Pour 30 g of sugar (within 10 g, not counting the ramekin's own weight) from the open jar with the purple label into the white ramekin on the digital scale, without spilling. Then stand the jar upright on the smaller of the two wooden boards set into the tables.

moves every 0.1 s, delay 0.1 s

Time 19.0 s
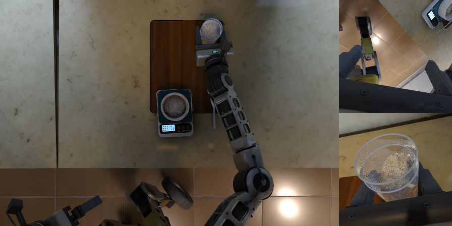C592 R536757310492547588600500509063e559712195 L449699183540591508575462554110e381660124

hold
hold
R500499498
R501496495
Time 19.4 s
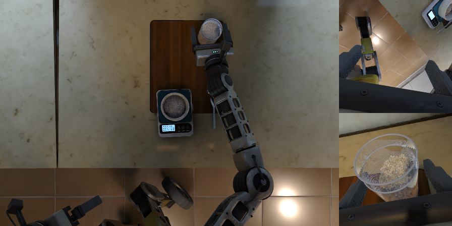C592 R536757310492547588600500509092e559712195 L449699183540591508575462554110e381660124

R501492490
R502487486
R502482481
R502478478
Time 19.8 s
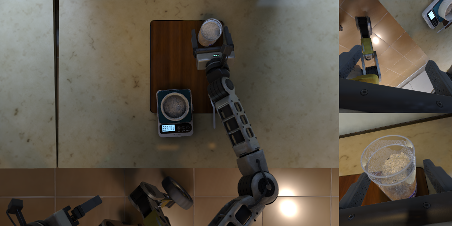C592 R537753305492547588600500509092e564710189 L449699183540591508575462554110e381660124

R502474476
R503471476e516496477
R503468478e513497479
R502465479
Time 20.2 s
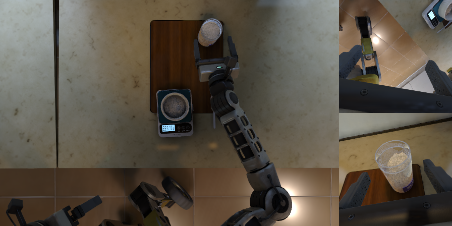C592 R537741295492547588600500509092e571708180 L449699183540591508575462554110e381660124

R502464480
R502467483e505504485
R502475487e501508489
R500483492
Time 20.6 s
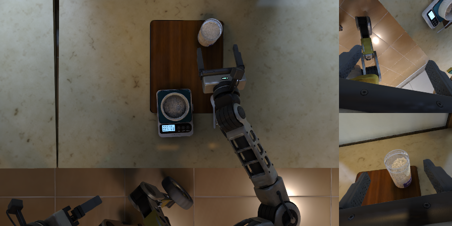C592 R538727287492547588600500509092e574708173 L449699183540591508575462554110e381660124

R500491495
hold
hold
hold
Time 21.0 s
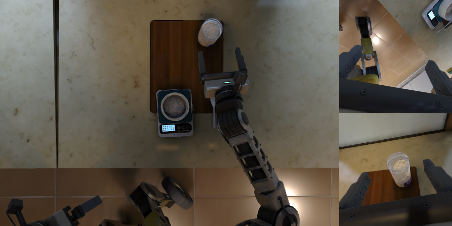C592 R538723285492547588600500509092e574708173 L449699183540591508575462554110e381660124

hold
hold
hold
hold
